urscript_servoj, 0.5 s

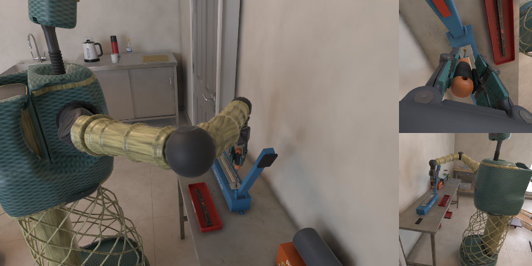R joints 130 69 47 118 -81 -79 5, 622 -399 245, 1 0 -100, -63 78 -1, 31. Torso joints 694. Base. Camera 15 -1159 884, 43 77 -47, 87 -49 0
servoj([2.2640, 1.1993, 0.8234, 2.0617, -1.4121, -1.3732, 0.0796])
rq_move(185)
set_torso([0.694])
set_base([0.000, 0.000, 0.0000])

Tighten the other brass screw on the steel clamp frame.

servoj([2.2804, 1.1755, 0.7941, 2.0788, -1.3964, -1.3473, 1.0856])
rq_move(255)
set_torso([0.695])
set_base([0.000, 0.000, -0.0005])
